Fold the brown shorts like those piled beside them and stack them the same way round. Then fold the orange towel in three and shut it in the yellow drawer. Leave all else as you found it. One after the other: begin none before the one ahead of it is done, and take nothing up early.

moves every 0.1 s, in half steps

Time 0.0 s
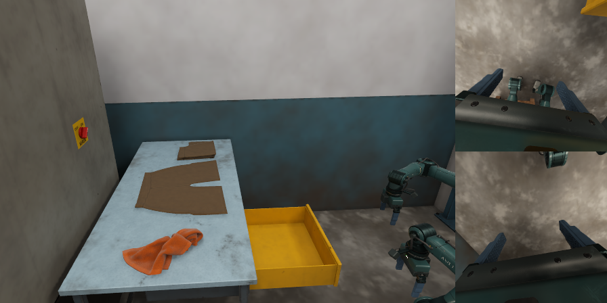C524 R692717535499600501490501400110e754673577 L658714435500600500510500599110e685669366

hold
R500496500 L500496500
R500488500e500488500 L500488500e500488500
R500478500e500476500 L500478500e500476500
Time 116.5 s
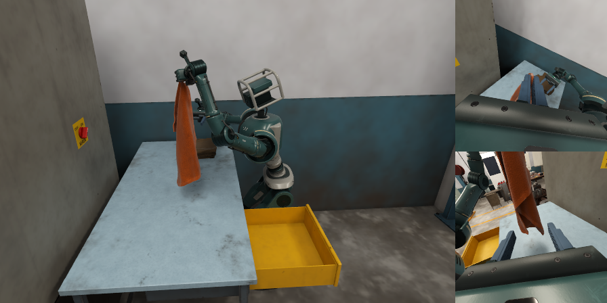C524 R449634655479522405402499522066e494662761 L445559594455535583588501547005e494610537

hold
hold
R500500500
hold
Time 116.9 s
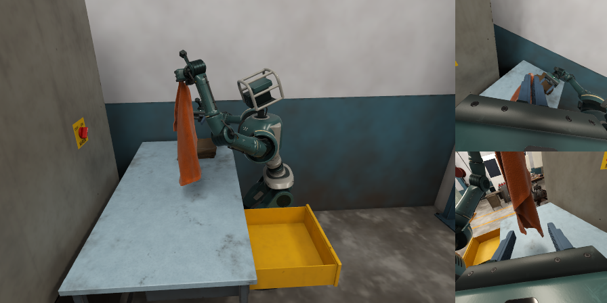C524 R450633654479521405402500522066e494662761 L445559594457535583589500546005e493610537

hold
hold
hold
hold
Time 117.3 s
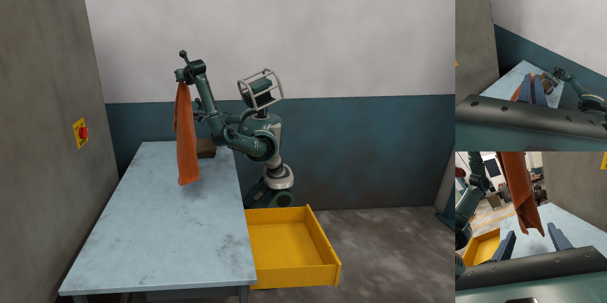C524 R450633654479521405402500522066e494662761 L445559594457535583589500546005e493610537

hold
hold
hold
hold
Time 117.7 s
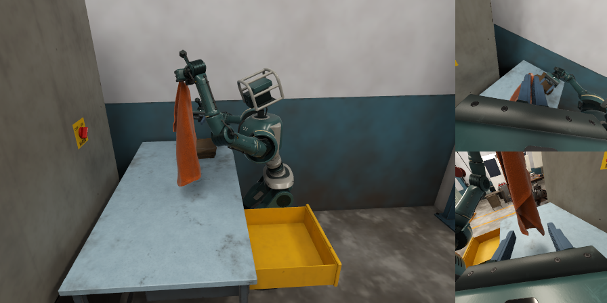C524 R450633654479521405402500522066e494662761 L445559594457535583589500546005e493610537

hold
hold
hold
hold
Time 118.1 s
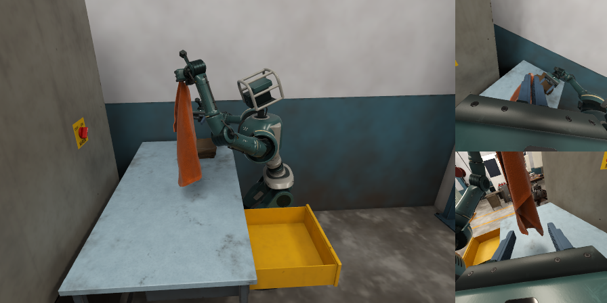C524 R450633654479521405402500522066e494662761 L445559594457535583589500546005e493610537

hold
hold
hold
hold
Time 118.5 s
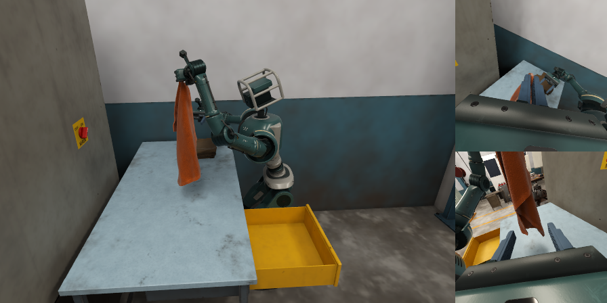C524 R450633654479521405402500522066e494662761 L445559594457535583589500546005e493610537

hold
hold
hold
hold
hold
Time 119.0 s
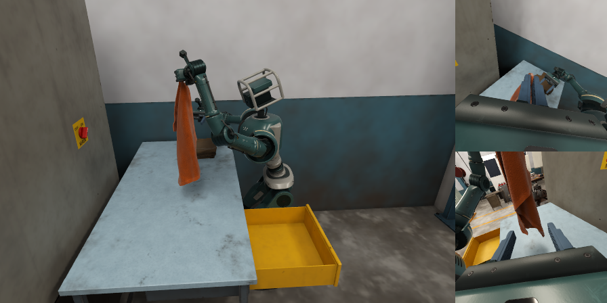C524 R450633654479521405402500522066e494662761 L445559594457535583589500546005e493610537

hold
hold
hold
hold
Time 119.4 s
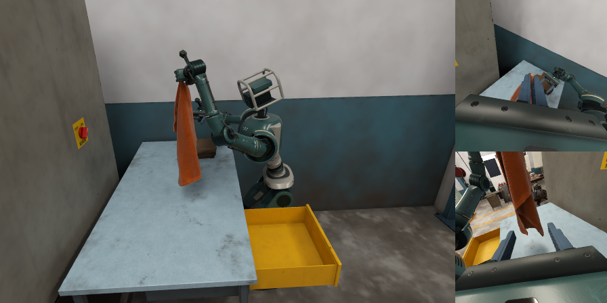C524 R450633654479521405402500522066e494662761 L445559594457535583589500546005e493610537

hold
hold
hold
hold
hold
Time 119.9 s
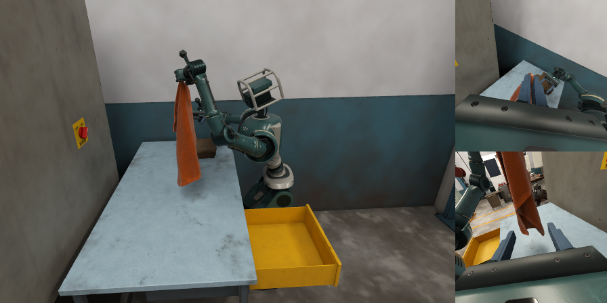C524 R450633654479521405402500522066e494662761 L445559594457535583589500546005e493610537

hold
hold
hold
hold
